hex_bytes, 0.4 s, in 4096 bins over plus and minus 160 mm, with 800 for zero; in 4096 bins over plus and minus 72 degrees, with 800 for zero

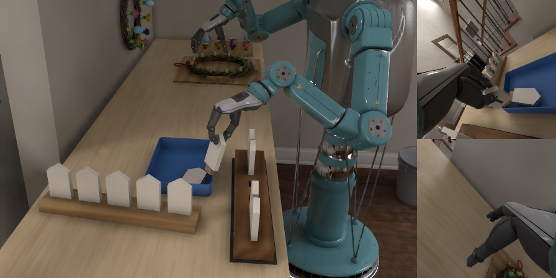R 17 455 1664, 0 100 0, -100 0 -7, 96, tips 15 -12 123, 21 106 124, 4 106 125. L 38 510 1025, -28 95 -15, 84 32 44, 9, tips 15 -35 124, 24 -58 126, 6 -59 125. Base. Camera 658, 1 45 89, 100 -2 0

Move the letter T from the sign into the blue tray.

800800800800800800000800800800800800800800800800B3B5E397E9E668B566FFF80D803800800800800800800800800800800
